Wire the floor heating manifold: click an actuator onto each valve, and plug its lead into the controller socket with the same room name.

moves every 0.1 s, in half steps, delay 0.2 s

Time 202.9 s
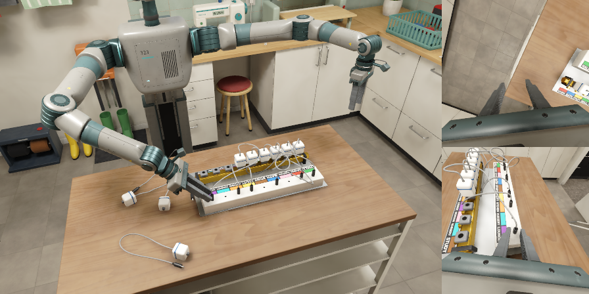C539 R477725457569572499500499400025e357638477 L635694552500600500432500426057e585629622

R422426497478476504500 L379498454488512499500
R424442491461458509500 L363500448486514499500
R439462486451442513500 L358502444486514501500
R451476481447436514503 L358504442486514501500
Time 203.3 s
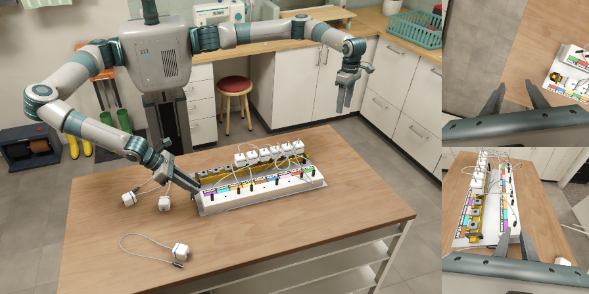C539 R465714456568573499509491401025e346630478 L618694546501600494428496431057e584630628

R459486481447434514500 L358504442486514501500
R461488481449434513500e488500503 L356502442484516499500
R461488483449434513500 L354500444484516499500
R461488483451432513500 L354500444484514499500
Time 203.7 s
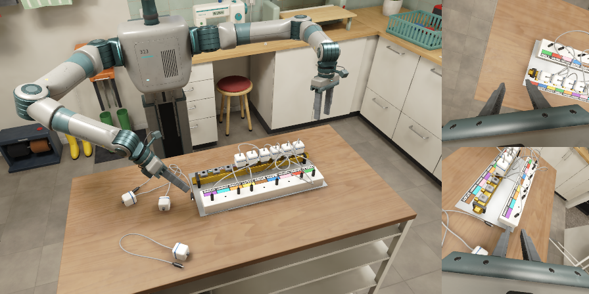C539 R456710452562579500547463420028e338630480 L593695535501599485422492438057e584631630

R461486481451430515500 L356500444486514499500e503482450
R461488481453430515500 L356502444486514499500e502476436
R461488481455428513500 L356502442486516497500
R461490481457428513500 L356502444486516497500
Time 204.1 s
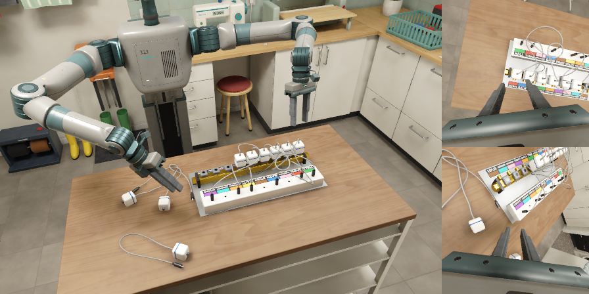C539 R449708449555583500577449461028e336629480 L567696525501597476417488446057e584630625

R461488481459428513500e500498500 L356500444484514497500
R463488483459426513500e502492500 L356500444484514497500
R463488483461426513500 L356500444484514497500e482474378
R461488481463424513500 L356502444486514495500
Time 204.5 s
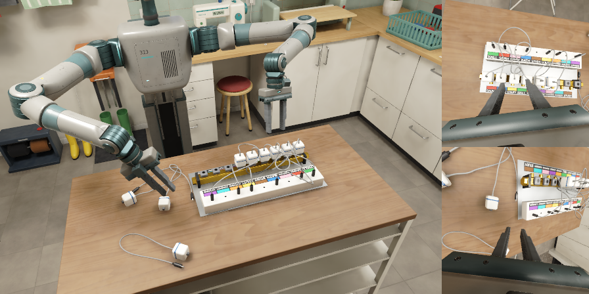C539 R443706445548588500587453513028e335629481 L541697514502595468412486455057e585626611

R461488481465424514500 L356502444486514495500
R461488481465422514500 L356502444486514495500e450486348
R461488483467422514500 L358502444486514495500e442490350
R461488483469422514500 L357502446484514493500e428494347
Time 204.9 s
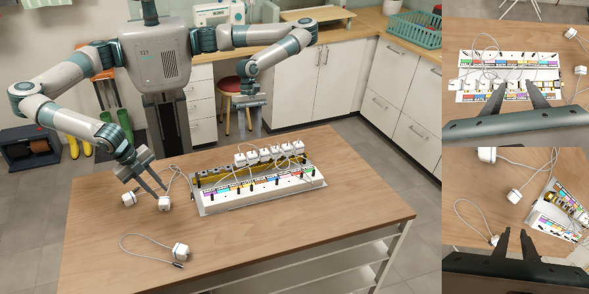C539 R436704442540592500572468562028e334628481 L515697504502591460408486464057e580622587

R463488483471422514500 L357502446484514493500e418502350
R463488483471420514500 L357502446484514493500e402506353
R463488483473420512500 L358500444486512493500e393508360
R461488481475418512500 L358502444486512493500e383508370
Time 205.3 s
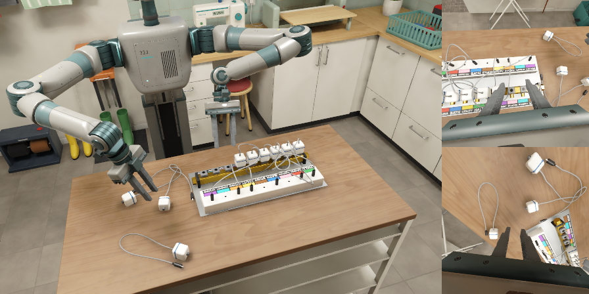C539 R429703438532595500535488593028e334627481 L490698493502587451405487473057e568620559

R463488481479418513500 L359504444484512493500e374512381
R463488483479418515500 L361512446484514493500e373518395
R465488484481418515500 L365530449485514491500e370534405
R465488484483418513500 L375552451483514491500e373552419
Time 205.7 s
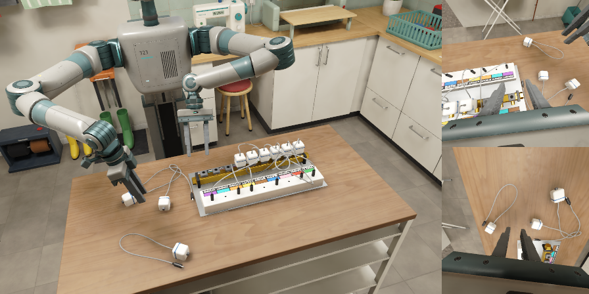C539 R422701434524597500484504599028e335626481 L464699483502583444402490481057e546621535

R465488484485418513500e514494497 L389580458483514489500e380574434
R465488484485416513500e514492497 L406600463483514489500e395590451
R465484482487416513500e516490497 L430610473485512491500e414596468
R465488484489416513500e516498497 L449612482486510493500e433592481
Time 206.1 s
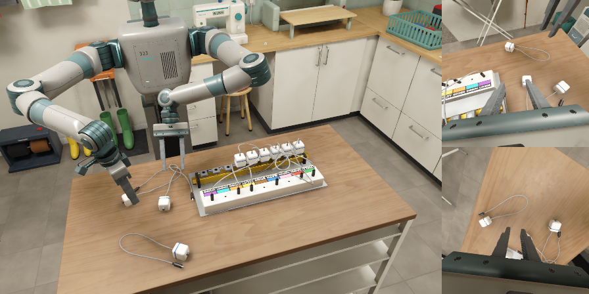C539 R416699431516599501437510577028e336625481 L441710474503577436401496491057e523629519

R465488484491416513500e518498495 L471588490488508493500
R467488484493418514500 L484560495
R467488486495422514500 L494530500
R471488488497430512500
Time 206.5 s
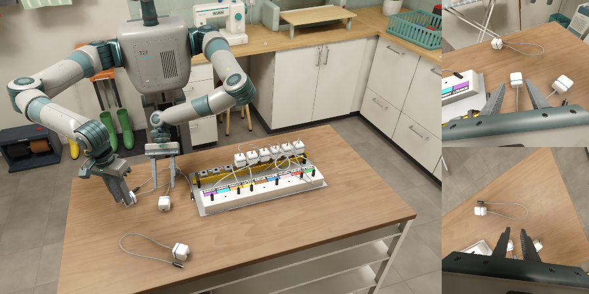C539 R409697427508600501406507534028e337623480 L432728470503572430400500496057e508645514

R479490491497446508500
R486494495498462506500
hold
R498498502500492502500
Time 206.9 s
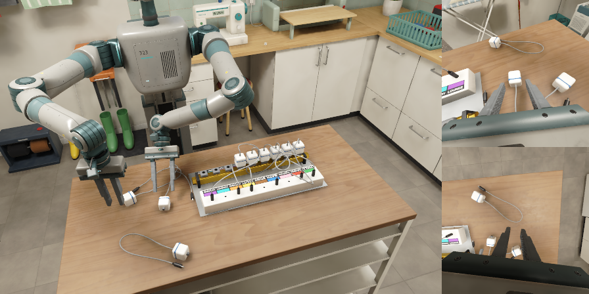C539 R404696424501600501400501493028e339623480 L431731470502571430400500497057e507648514

hold
hold
hold
hold
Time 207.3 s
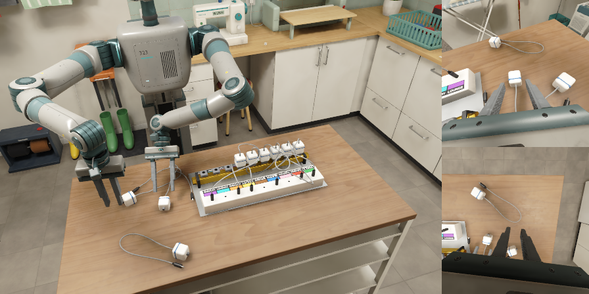C539 R403696424500600501401500487028e339623480 L431731470502571430400500497057e507648514

hold
R504496504 L506498504
R506496504
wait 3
L502500500
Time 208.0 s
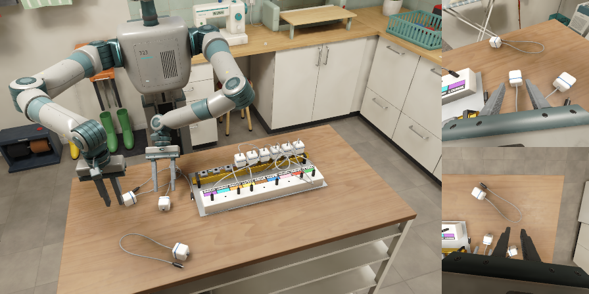C539 R404695424500600500401500487028e339623480 L432731470502571430400500497057e507648514

L500506494498500500500
L501516484
L500526474498502500500
L500530466
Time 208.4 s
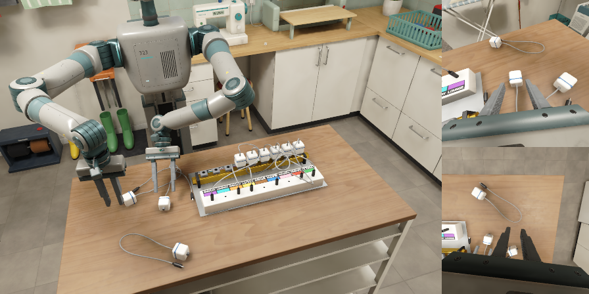C539 R404695424500600500401500488028e339623480 L432732469502571429400500497057e507648514

L500530468
L500524474e498514502
L501512486e496506500
L500502494498500502500
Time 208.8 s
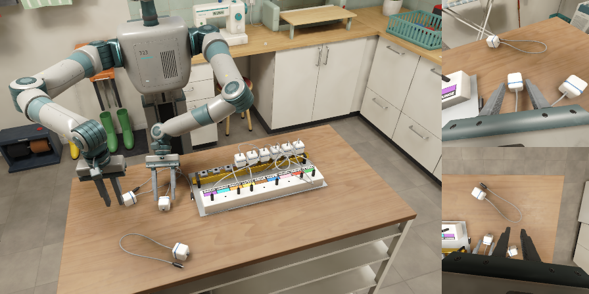C539 R404695424500600500401500488028e339623480 L432737463502571429400501498057e507652514

hold
hold
L502498504
L502498504500500500460
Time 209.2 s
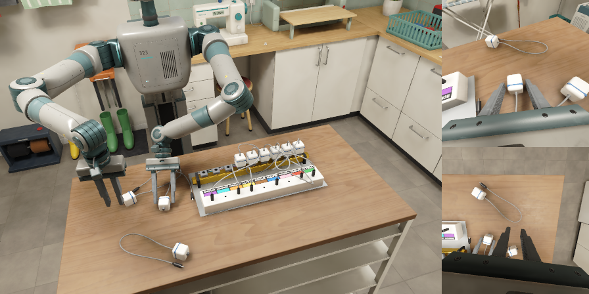C539 R404695424500600500401500488028e339623480 L432738461502570429400500498057e506653514

L502498502500500500460
L500498502500500500460
L500498502500500500490
L500498502500500500490
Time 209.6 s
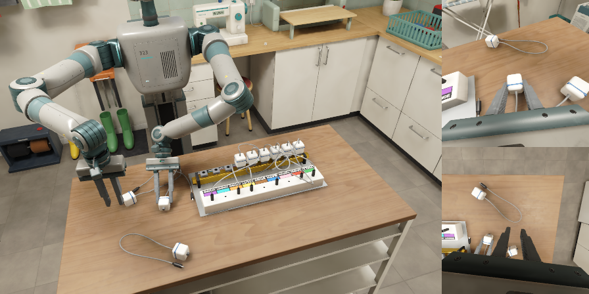C539 R404695424500600500401500488028e339623480 L432738462502570429400500498039e506653514

L502498502500500500490
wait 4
L502482504
L504464506502502498500
L513434517509508485500e499424490
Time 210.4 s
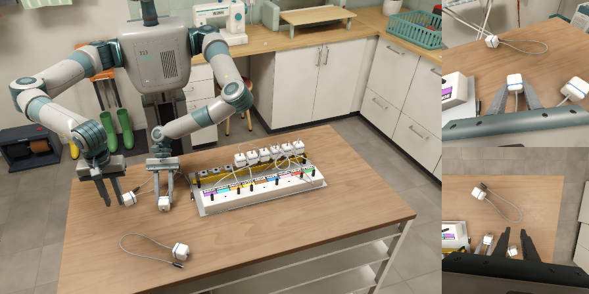C539 R404695424500600500401500488028e339623480 L431738462502570429400500498039e506653514

L526412530520514469500
L541406549533522452500
L552416564546530439500
L561426570555536436500
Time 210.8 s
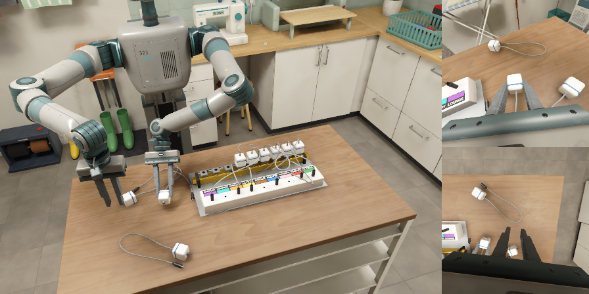C539 R404695424500600501401500487028e339623480 L434729464505573432400508502039e506642513

R502498502 L565432571561538436500
L571440569564540440500
L576448565568540443500
L582460560570542449500
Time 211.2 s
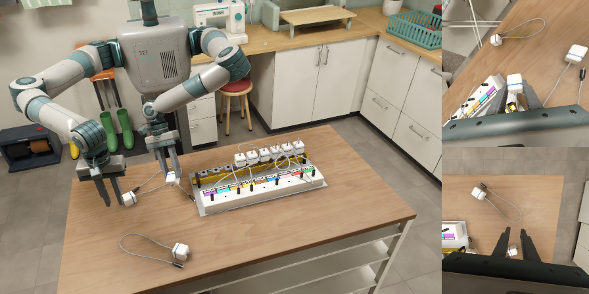C539 R404695424500600501401500488028e339623480 L444715475523586454413540530039e503617513

L588472554574542451500
L599486549577540457500
L605496545579538459500
L607504541579536465500
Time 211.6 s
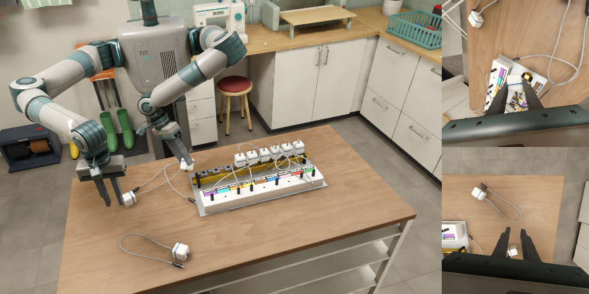C539 R404695424500600500401500488028e339623480 L458708485545588482441544568039e500607515

L604514537574534471500
L588532530556524480500e505548490
L572550525535514488500e511548493
L563546520516508495500
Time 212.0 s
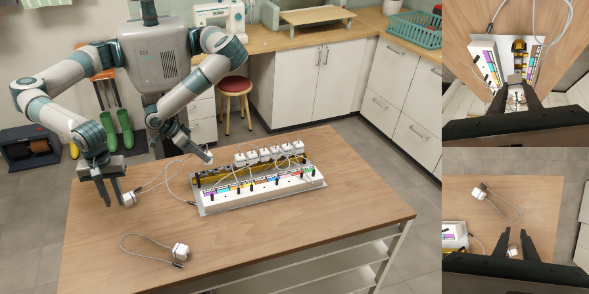C539 R404696424500600500401500488028e339623480 L477708492563577511467514594039e501612514

L561532520
L555514518
L545504515
L527500510
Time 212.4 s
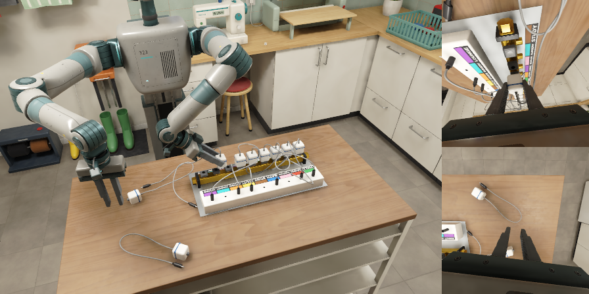C539 R404696424500600500401500488028e339623480 L489716496568571518474500597039e505618514

L512498505
hold
hold
hold
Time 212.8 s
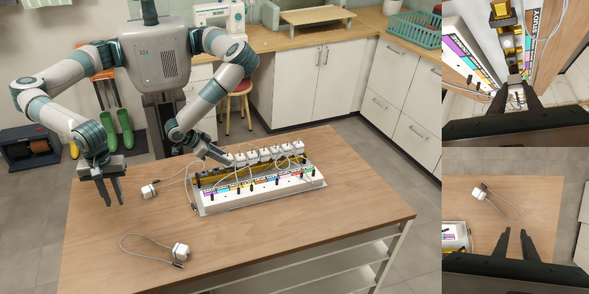C539 R404695424500600500401500488028e339623480 L495717498568571518474500597039e510617515

hold
L502500504
L502502504
L502506504500500498500
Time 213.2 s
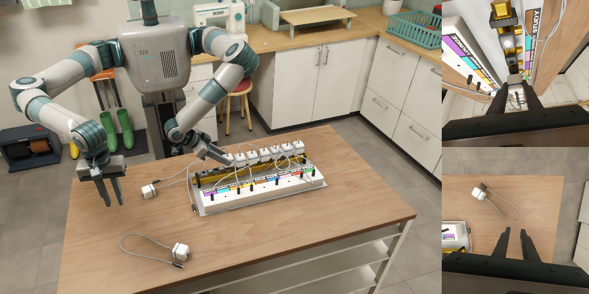C539 R404696424500600500401500488028e339623480 L495717498568571518474500597039e510617515

L502510504
L502514504500500500500
L502518504
L502524504500500504500
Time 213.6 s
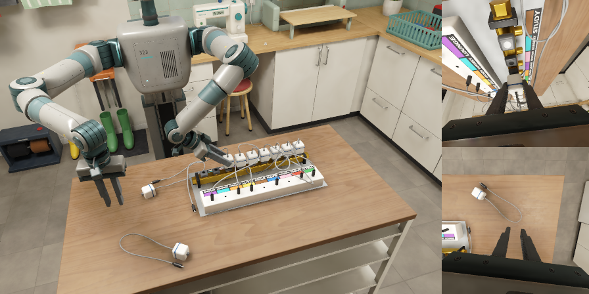C539 R404695424500600500401500488028e339623480 L495718498569570518474500597039e510618515

L506530506
L507536509500500506500
L509540509501500508500
hold
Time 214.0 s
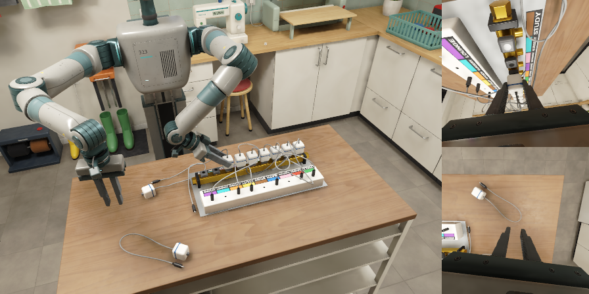C539 R404695425500600500401500488028e339623480 L495720498569570518474501597039e509620515

hold
L505520508500498504500
L504508506500498502500
L502500504
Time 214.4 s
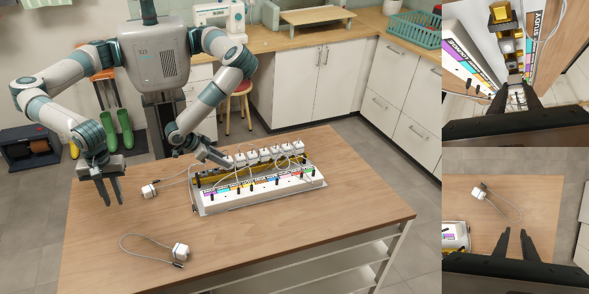C539 R404695425500600500401500488028e340623480 L495720498568571518475500597039e510620515

L502494504500500500500
L502492504
hold
hold
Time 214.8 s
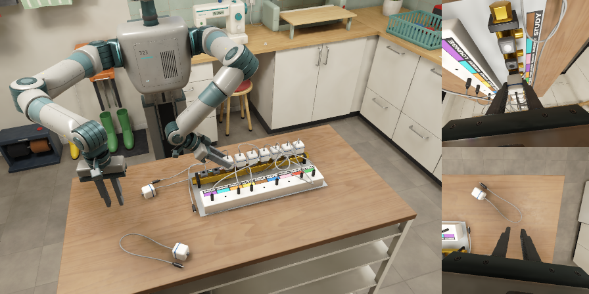C539 R404696424500600501401500487028e340623480 L495720498568571518474500597039e510620515

hold
hold
L502492504500500498514
hold
L500496502500500500500
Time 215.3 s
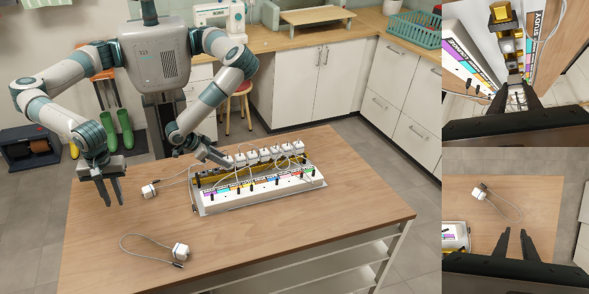C539 R404695424500600500401500488028e339623480 L495720498568571518474500597039e510620515

hold
R504500504500500500496 L500500502
R513506511496498500500 L492490501
R527514522494498500500e508502499 L480478499
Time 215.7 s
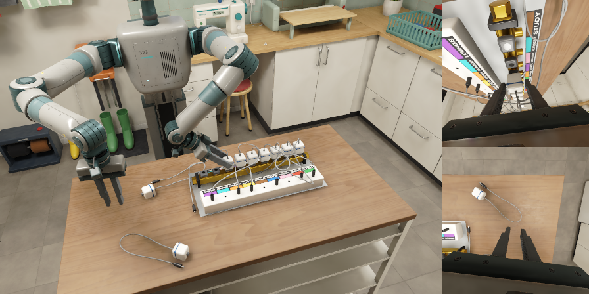C539 R404695424500600500401500488028e339623480 L495720498568571518474500597053e510619515

R553530540488496497500e508506499 L459454491
R578544558482496495500 L443432486500500502500
R597558571476494494500 L439406486497500510500
R609564580474492494500 L452390493495500520500e514420523
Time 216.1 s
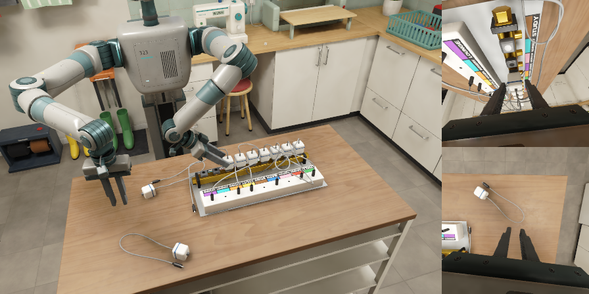C539 R408698427500600497401500486024e339623480 L492716497568571518474500597053e508617514

R616568584474492494500 L500394522490500533500
R618568586474492494500 L548412553489500543475
R618570586474492494500 L587442582489498545500
R619566582474492494500e593542490 L600466593489498543500
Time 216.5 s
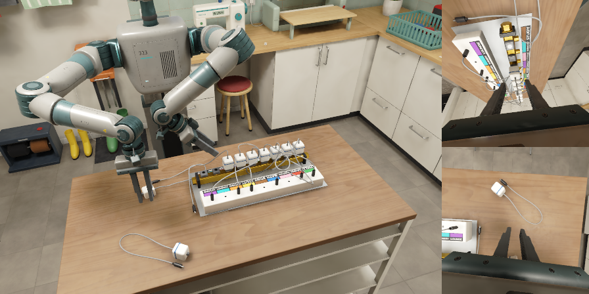C539 R427710440504598482402501482024e345627479 L483698495560578515475500597053e510604518

R605562575476492494500e596542497 L602480597489498539500
R594556567478494494500 L598484593491500537500e667498664
R569544553482494497500 L594484591492500536500e650510677
R548526537486496497500 L588482588492500534500e636528686
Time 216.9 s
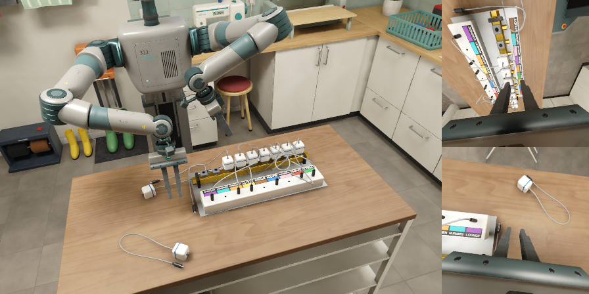C539 R448722455508594466403500477024e361634477 L500690510536593509474501597028e545597542

R526516524 L586486588492500534500e619554693
R511506511 L583486582492500532500
L569488569494498526500
L549490551497498518500
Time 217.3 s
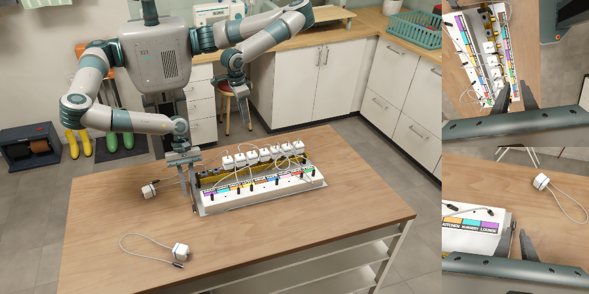C539 R459729462511590458403500475024e372639478 L517687526515599503475501597028e571601576

L526492528499500510500
L511496513500500504500
L502498504
hold
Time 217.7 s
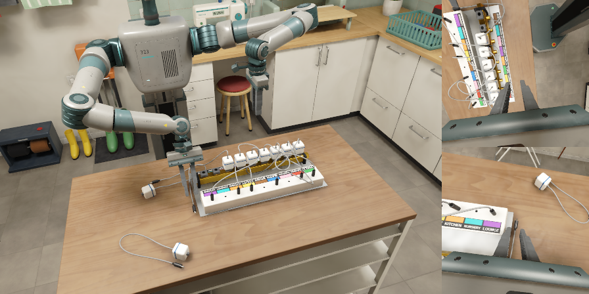C539 R459729463511590458403500475024e373640478 L527686536501600499474501597028e581611601

hold
hold
hold
R496498500 L496498500
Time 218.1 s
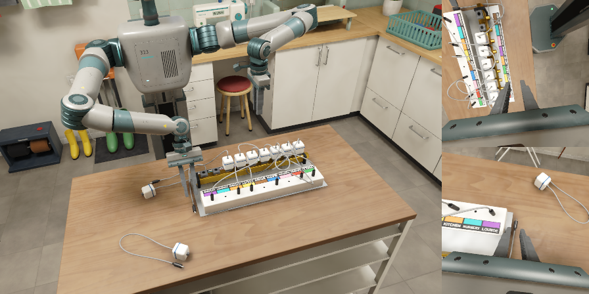C539 R459729463511590458403500475024e373640478 L528686537500600500474500597028e582612602

R494498500 L494498500
hold
hold
hold
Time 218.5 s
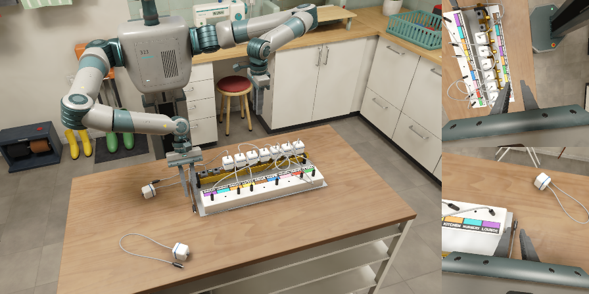C539 R459729463511590458403500475024e373639478 L528686536500600500474500597028e582612602

R500508496500502500500
R501520490500504500500
R503536482500506500500
R502544474502506500500
R500546474
